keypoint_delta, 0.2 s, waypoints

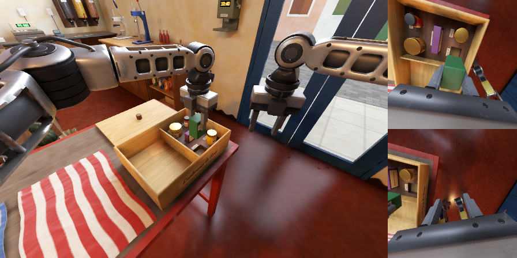R 204 273 324, 0 100 0, 96 0 -27, 52. L 13 302 389, 0 100 0, 74 0 -67, 40. Base. Head 3 40. Camera 1275, 0 64 76, 100 0 0

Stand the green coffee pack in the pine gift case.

R500500500 L512519501499500503505500497 B500500500 E500501
